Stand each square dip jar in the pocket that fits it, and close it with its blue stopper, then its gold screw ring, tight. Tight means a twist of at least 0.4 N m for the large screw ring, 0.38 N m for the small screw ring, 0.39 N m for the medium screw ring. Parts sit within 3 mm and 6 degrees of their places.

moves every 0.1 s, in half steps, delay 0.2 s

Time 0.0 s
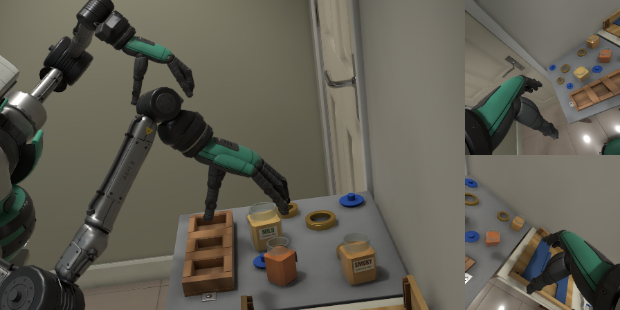C521 R489620507500600500600500507096t515488623i521606624m504606625r487607622l472604602e415626463 L449599618500600500400500492096t515512623i521394624m504394625r487393622l472396602e386588683

hold
B501503500
B503512500
L500500502 B505525500
B508537500
B511548500
R500496512 B513557500
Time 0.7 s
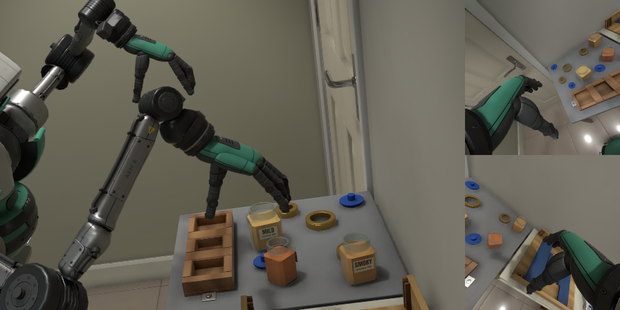C521 R490621511500600501600500507096t515488623i521606624m504606625r487607622l472604602e416626468 L449599622500600501400500492096t515512623i521394624m504394625r487393622l472396602e387588688

B514563500
B515566500
B515567499
B515566499
B514563500
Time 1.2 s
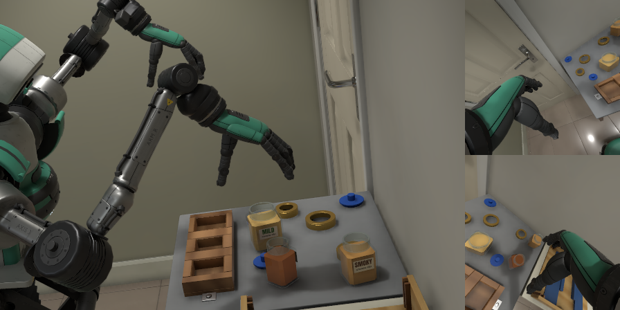C521 R494620544500600500600500507096t515488623i521606624m504606625r487607622l472604602e420626497 L454599655500600500400500492096t515512623i521394624m504394625r487393622l472396602e391588717

B512556500
B510547500
B508536500
B506525500
B503512500
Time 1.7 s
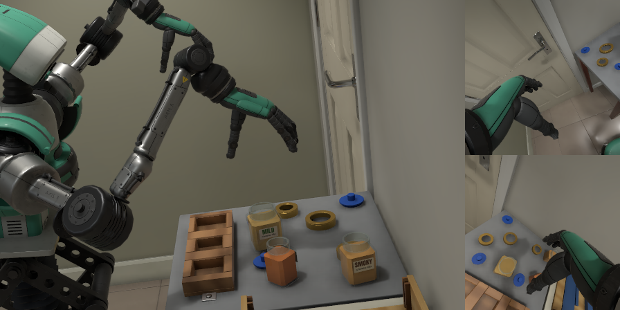C521 R498620572500600499600500507096t515488623i521606624m504606625r487607622l472604602e424626527 L458600683500600500400500492096t515512623i521394624m504394625r487393622l472396602e396588747

hold
hold
hold
hold
hold
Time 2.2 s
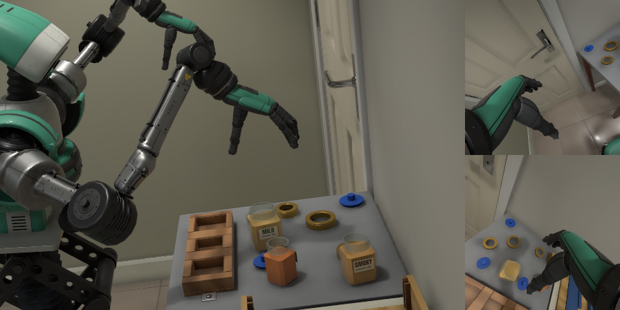C521 R499620577500600500600500507096t515488623i521606624m504606625r487607622l472604602e425626534 L459599688500600500400500492096t515512623i521394624m504394625r487393622l472396602e397588754

hold
hold
hold
hold
hold
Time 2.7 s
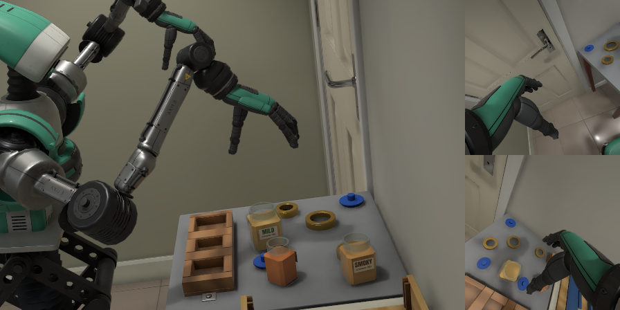C521 R499620577500600500600500507096t515488623i521606624m504606625r487607622l472604602e425626534 L459599688500600500400500492096t515512623i521394624m504394625r487393622l472396602e397588754

hold
Ri501500500r500495501
Rm501500500r500472499l501485506
Ri502500500m502500500r501440477l505454502
Rr502441452l507437478
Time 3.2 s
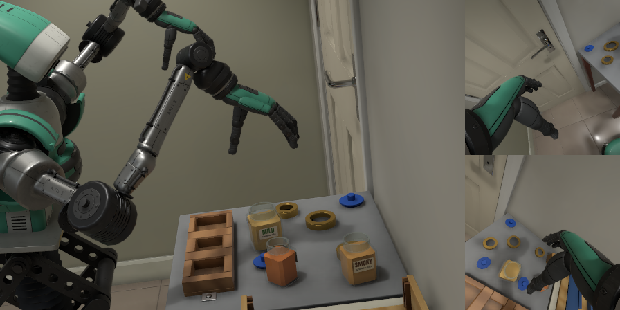C521 R499620577500600500600500507096t515488623i522605624m504606625r487604622l472604602e425626534 L459599688500600500400500492096t515512623i521394624m504394625r487393622l472396602e397588754

Rr505466447l506453454
Rr503492468l504481457
Rr500499492l500500479
Rr500500498l500501493
R498504500t500504501i501493501m500496500r499500497l501500497
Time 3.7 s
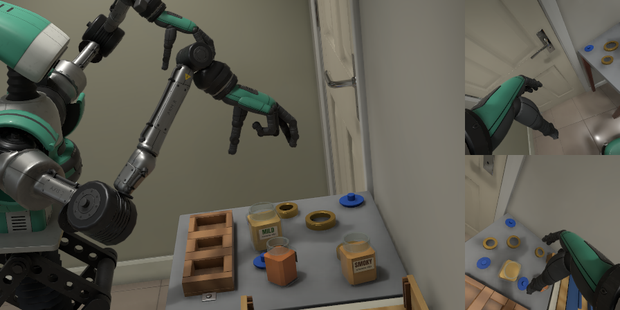C521 R499620577500600500600500507096t515488623i523606624m506606625r491540569l478538564e425626534 L459599688500600500400500492096t515512623i521394624m504394625r487393622l472396602e397588754

R498518500500498500500t500510501i501492501m500490500
R496540502500494500500t500511501i500493501m500488500
R492564504500492500500t500506500i500495500m500495500
R490582504500490500500t500502500i500498500
R488590504500490500500t500508501i500495500m500496500r500501499
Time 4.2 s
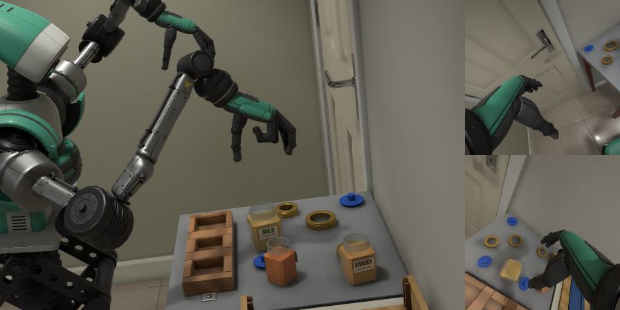C521 R498626578500600500600500510084t515498624i524597626m506596625r490540566l479539559e424628533 L459599688500600500400500492096t515512623i521394624m504394625r487393622l472396602e397588754

R490584504500490500500t500502500i500499500m500499500r500501500
R492566504502492500500t500505500i500498500m500498500
R494544502502494500500t500498500
R496526500
R498514502500498500500
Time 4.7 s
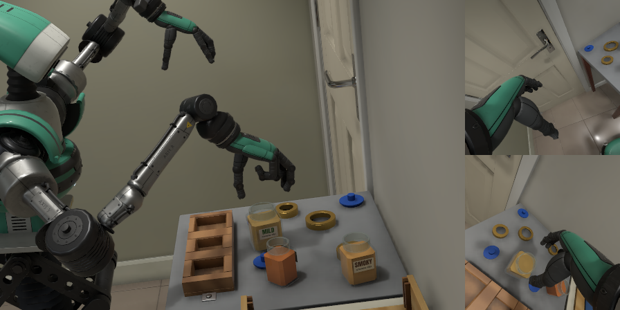C521 R496645579500600500598500518076t515503625i524593626m506594625r490540566l479539559e414636527 L459599688500600500400500492096t515512623i521394624m504394625r487393622l472396602e397588754

R500508502
hold
hold
hold
hold
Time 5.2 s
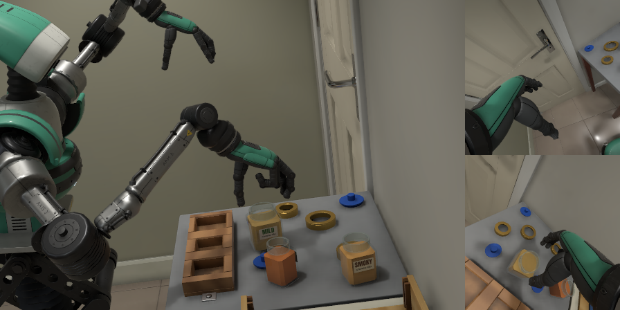C521 R496648579500600500598500519078t515501625i524593625m506594625r490540566l479539559e413637526 L459599688500600500400500492096t515512623i521394624m504394625r487393622l472396602e397588754

R496516498
R494534496
R494554496
R496562498
R498560500
R500548500t500501500i500498500m501497500
R500528500t500506500i500492500m501492500
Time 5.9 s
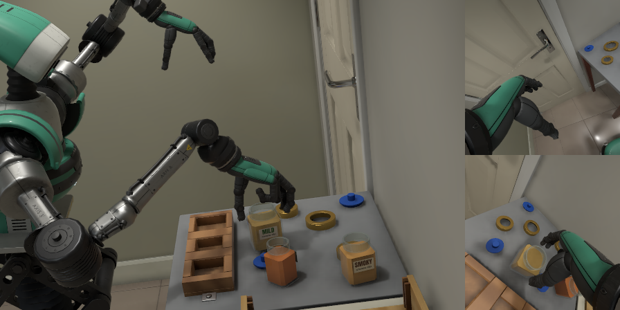C521 R495658578500600500598500519078t515501625i524593625m506594625r490540566l479539559e409639525 L459599688500600500400500492096t515512623i521394624m504394625r487393622l472396602e397588754

R500512500t500510500i500488500m500488500
Rt500510500i500489500m500488500
R498502500t500509500i500501500m500489500
Rt500504500i500499500m500499500
Rt500514500i499494500m500496499r500500497l500500498
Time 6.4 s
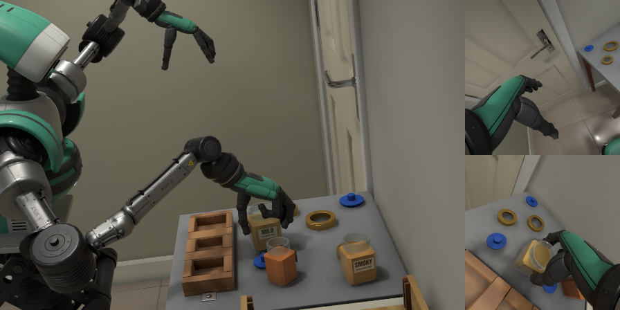C521 R495665578500600500598500519063t515507625i524584626m506584626r490540566l479539559e407641524 L459599688500600500400500492096t515512623i521394624m504394625r487393622l472396602e397588754

Rt501523497i499488499m499491497
Rt501525497m499489497r500500497l501500497
Rt501525497i499487499m500487498r500500497
Rm500487498l501501497
Rr500500497
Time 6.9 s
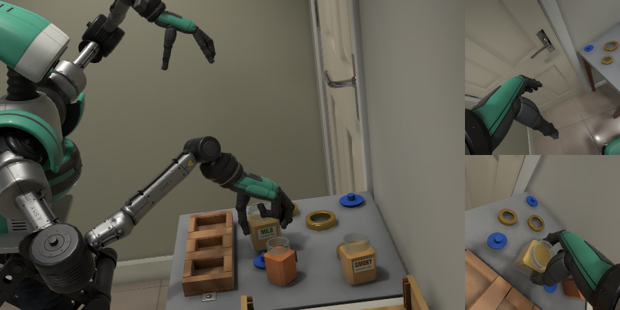C521 R495665579500600500598500519060t515508625i524584625m506584625r490540563l479539557e406641524 L459599688500600500400500492096t515512623i521394624m504394625r487393622l472396602e397588754

R500490500r500500497l500500498
R500474500500502500500l500500498
R492450506500504500500r500501497l500500498
R474428517500508500500
R449424531500512500500
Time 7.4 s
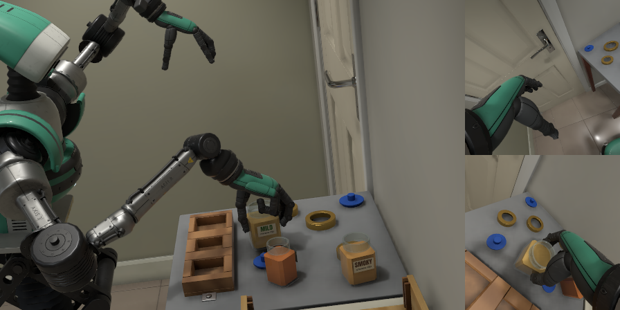C521 R495663578500600500598500518060t515508625i524584626m506583625r490540559l479540554e407640524 L459599688500600500400500492096t515512623i521394624m504394625r487393622l472396602e397588754

R425442548500514500500r500501499l500501499e506482496
R411466556500514500500
R405484558500516502500
R415496554500514502500r499501499l500501499
R431506543500510502500
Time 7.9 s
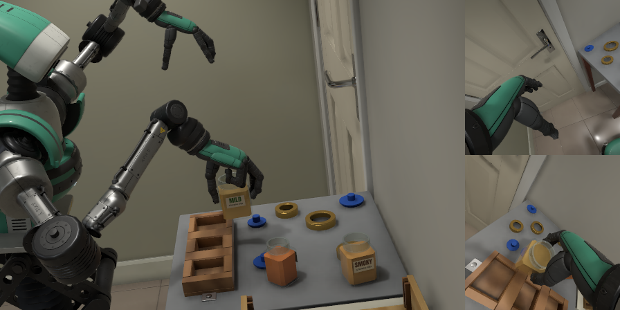C521 R481649587500600500600500508060t515508625i524584626m506583625r490542557l478541552e409637524 L459599688500600500400500492096t515512623i521394624m504394625r487393622l472396602e397588754

R451510531500506502500
R470508519502504502500
R486506510
R494504504500500500500
R498502502
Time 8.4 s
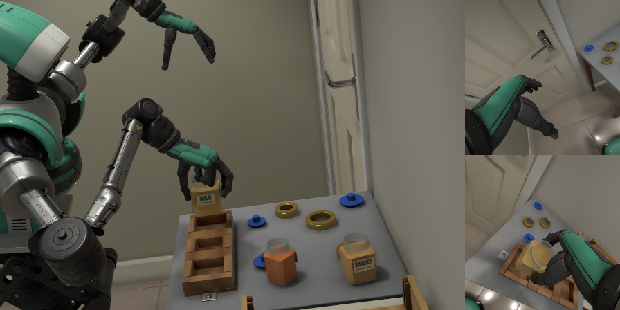C521 R466650597500600500600500500060t515508625i524584626m506583625r490542556l478542551e411639526 L459599688500600500400500492096t515512623i521394624m504394625r487393622l472396602e397588754

hold
hold
hold
R500510498
R500524498
R498534500
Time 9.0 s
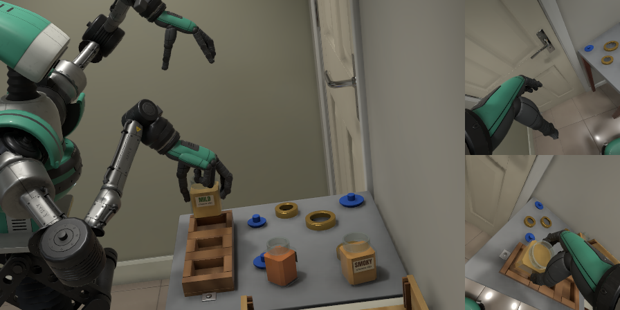C521 R465651597500600500600500500060t515508625i524584626m506583625r490542556l478542551e411639526 L459599688500600500400500492096t515512623i521394624m504394625r487393622l472396602e397588754

R498534500
R498534500
R500530500
R500524500
R500516500
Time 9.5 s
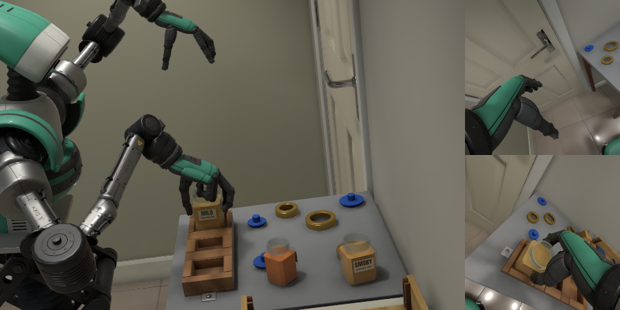C521 R465659597500600500600500500060t515508625i524584626m506583625r490542556l478542551e407641524 L459599688500600500400500492096t515512623i521394624m504394625r487393622l472396602e397588754

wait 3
Rt500519498i500490499m500491498
Rt500506500i500497500m500497500
Rt500499500i500501500m500501500
Rt500499500i500501500m500501500
Rt500499500i500502500m500502500
Rt500498500i500502500m500502500
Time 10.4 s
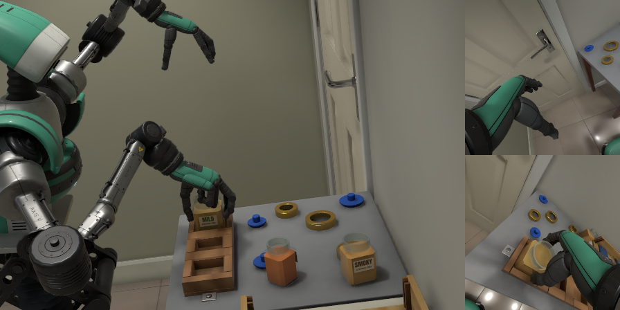C521 R466663597500600500600500500063t515506625i524585625m506585625r490542556l478542551e405641524 L459599688500600500400500492096t515512623i521394624m504394625r487393622l472396602e397588754

Rt500495500i500506500m500507500r500499501l500499501
Rm500506500r501497503
R500498500t500498500m500504500r500498506l501498505
R500486500l501499504
R500468500
R504446494500496500500r500500502l501499503
R510428486500492500500r500500502
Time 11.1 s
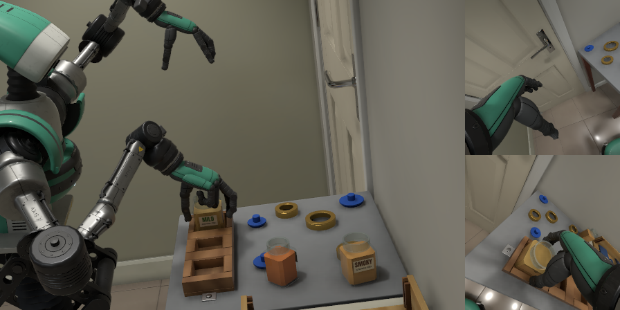C521 R465662597500600500600500500075t515502625i524591625m507592625r490540561l478540555e406641524 L459599688500600500400500492096t515512623i521394624m504394625r487393622l472396602e397588754

R525434461500484500500l501499503
R543456433500472500500i500499500m500499500r500500503l500500502
R556478413500464500500t500504500i500495500m500495500
R560488407502462500500
R560492409502462500500m500496500
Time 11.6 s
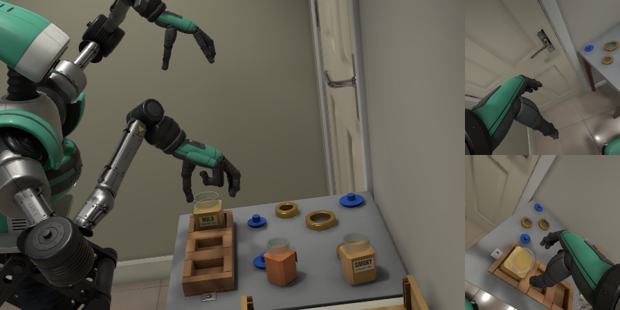C521 R469649592500600500600500508074t515502625i524591625m507592625r490540564l479538558e405635521 L459599688500600500400500492096t515512623i521394624m504394625r487393622l472396602e397588754

R560496409500464498500m500499500
R560498409500464498500t501508500i500496500m500496500r500501499l500501499
R560502409500462498500t500502500i500499500m500499500r500501500l500500501
R560504411500462498500i500501500l500500501
R560510411498462498500i500502500r500500501
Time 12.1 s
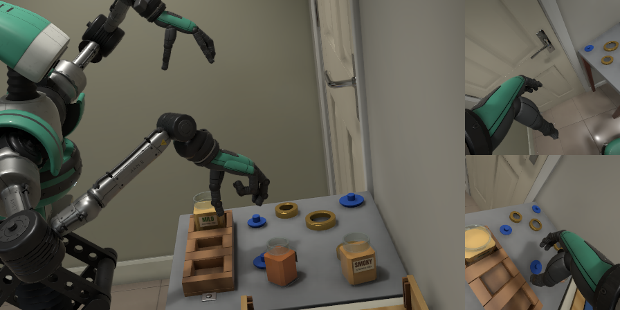C521 R484646569499600500592501540066t515506625i524586625m506587625r490540566l479539559e397629516 L459599688500600500400500492096t515512623i521394624m504394625r487393622l472396602e397588754

R552512423498468498500m500501500
R541514439498474498500t500499500
R525514459498484500500
R514510478
R506508490
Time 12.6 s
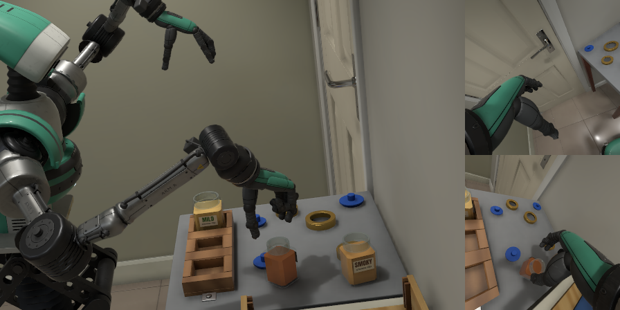C521 R498648548500600501575500566063t515508625i524586625m506586625r490541566l478539560e407633521 L459599688500600500400500492096t515512623i521394624m504394625r487393622l472396602e397588754

R502506494
hold
hold
hold
R500514500
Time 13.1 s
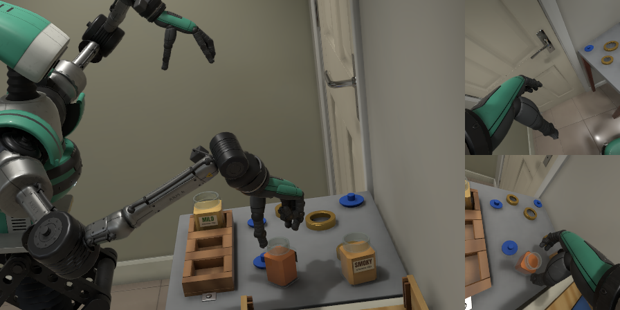C521 R501651543499600500572500570063t515508625i524586625m506586625r490541566l478539560e409634523 L459599688500600500400500492096t515512623i521394624m504394625r487393622l472396602e397588754

R500530498
R500548498500498500500
R500556498
R500554500
R500540500t500502500i500497500m500497500
R500524502t500507500i500492500m500492500
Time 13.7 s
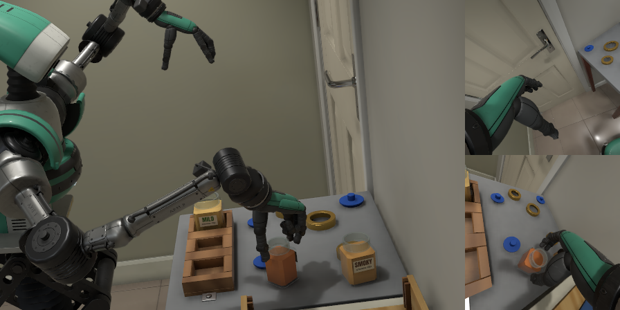C521 R501660543499600500571500570063t515508625i524586625m506586625r490541566l478539560e407636523 L459599688500600500400500492096t515512623i521394624m504394625r487393622l472396602e397588754

R498512502t500511500i500488500m500488500
Rt500511500i500488500m500488500
Rt500506500m500499500
R500500498t501508499i499498500m500498499r500500499l501500499
Rt502519497i499495499m499494498r500500497l501500497
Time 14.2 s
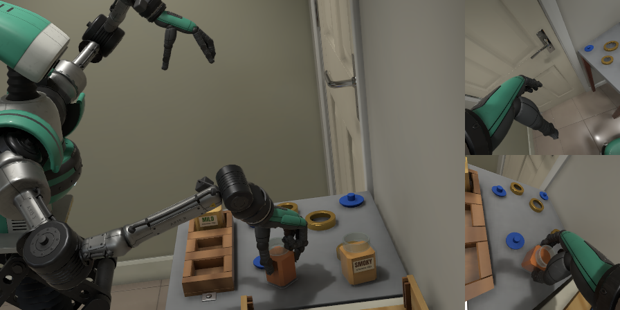C521 R501666543500600500571500570049t515513625i524577626m507577626r490541566l478539560e405638522 L459599688500600500400500492096t515512623i521394624m504394625r487393622l472396602e397588754

Rt502526495i499490498m499489497
Rt502524495r500500497l501500497
Rt502526494i499485497m500486496r500500497l501500497
R500488502
R500470500r500500497l500500498
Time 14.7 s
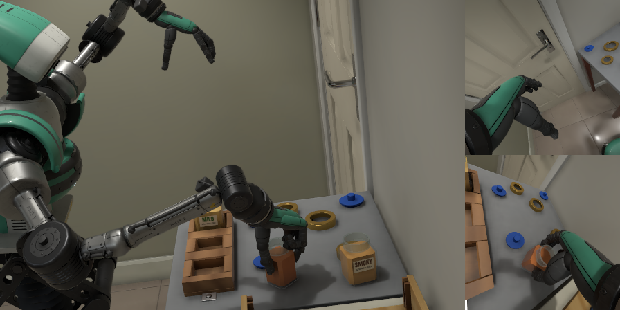C521 R501666543500600500571500570047t515516625i524577626m506577625r490540563l479539557e405638522 L459599688500600500400500492096t515512623i521394624m504394625r487393622l472396602e397588754

R492450506498506498500r500500497l500500498
R478438518500518498500e476472478
R459442535500528500500r500501497l500501498e453464467
R445458547500536500500
R437476553500540502500
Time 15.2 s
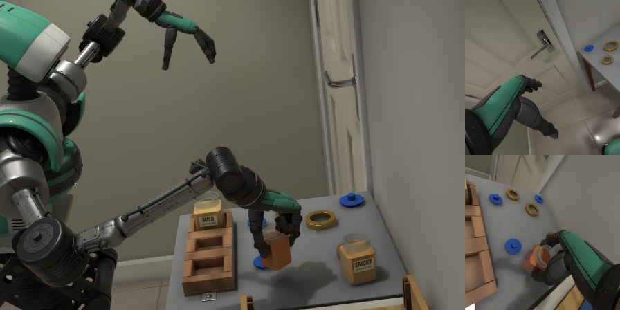C521 R498656545500600500576500565047t515515624i524577626m506577625r490540559l479539553e404635521 L459599688500600500400500492096t515512623i521394624m504394625r487393622l472396602e397588754

R435482555502542502500
R433484557502542500500r500501499l500501499
R433488559502540500500
R431492561502540502500e456380499
R433494559502540502500r499501499l500501500e474426507
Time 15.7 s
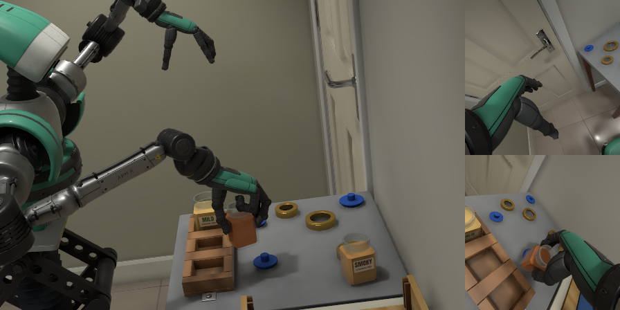C521 R483651559501600499594500534047t515515624i524577626m506577625r490542557l478541551e387617512 L459599688500600500400500492096t515512623i521394624m504394625r487393622l472396602e397588754

R441498553502538500500e486466504
R451502545502532502500e502492502
R463504533502524502500e508506500
R474506521500514502500e506506498
R484506512500506500500e504506500
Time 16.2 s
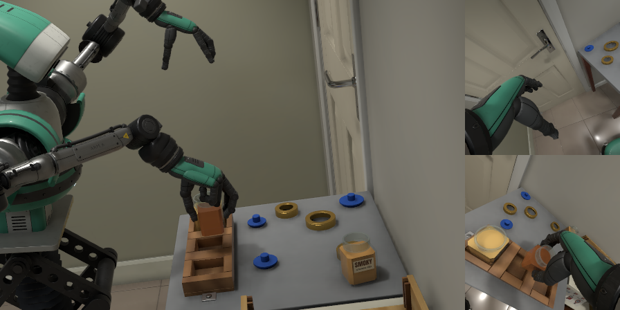C521 R468650573500600500600500504047t515515624i524577625m506577625r490543556l478542551e381599512 L459599688500600500400500492096t515512623i521394624m504394625r487393622l472396602e397588754

R492504506e502506500
R498502504e502504500
R500500500
R500500500
hold
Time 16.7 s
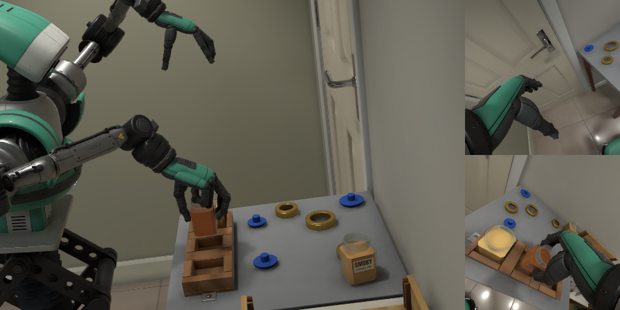C521 R465652575500600500600500499047t515515624i524577625m506577625r489543556l478542551e382600512 L459599688500600500400500492096t515512623i521394624m504394625r487393622l472396602e397588754

hold
R500510500
R502524500
R502534500
R500536500500502500500
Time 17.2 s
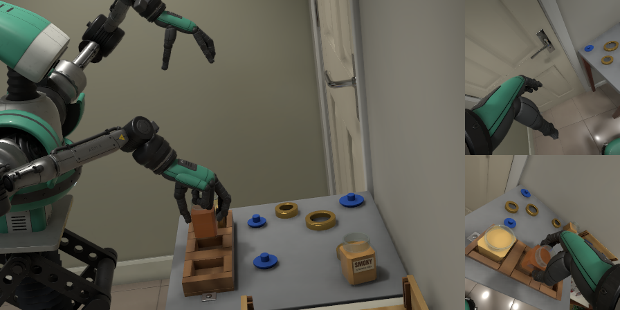C521 R465653575500600500600500500047t515515624i524577625m506577625r489543556l478542551e382600512 L459599688500600500400500492096t515512623i521394624m504394625r487393622l472396602e397588754

R500534500
R498532500
R500524500
R500516500
R500508500
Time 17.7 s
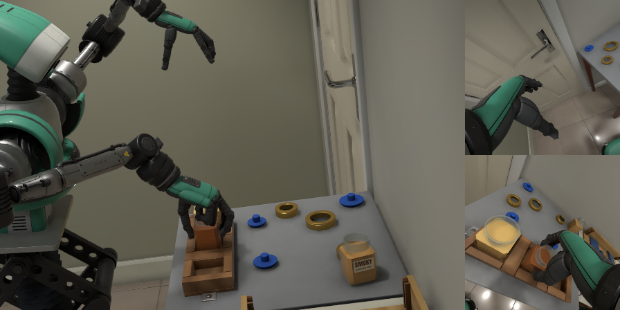C521 R465662575500600500600500499047t515515624i524577625m506577625r489543556l478542551e384604512 L459599688500600500400500492096t515512623i521394624m504394625r487393622l472396602e397588754

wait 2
Rt501513498i499493499m500493499
R500500500t500499500i500499500m500499500
Ri500501500m500501500
Rt500499500i500502500m500502500
Rt500499500i500503500m500503500
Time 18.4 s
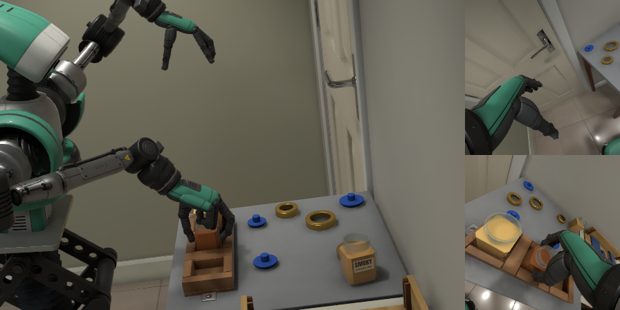C521 R466664575500600500600500499049t515513624i524577625m507577625r489543556l478542551e384605512 L459599688500600500400500492096t515512623i521394624m504394625r487393622l472396602e397588754

Rt500498500i500503500m500503500
Rt500495500i500506500m500506500r500500503l501498502
Rt500496500r500499504l500499503
Rt500498500r500498507l501498506
R498492500l500500504
R498476500t500501500r500501503l500500502
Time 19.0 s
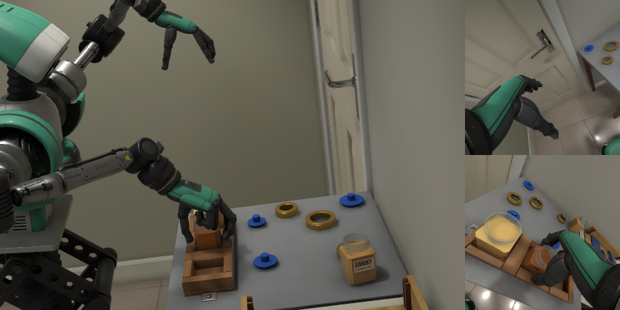C521 R466664575500600500600500499060t515508624i524583625m507584625r490542558l478540553e384605512 L459599688500600500400500492096t515512623i521394624m504394625r487393622l472396602e397588754

R502454498r500500502l500500502
R510430494500498500500r500500502
R530422483500496500500r500499503e502488502
R559438465500494500500l501500501e514472508
R585464450500492500500t500496500i500505500m500505500
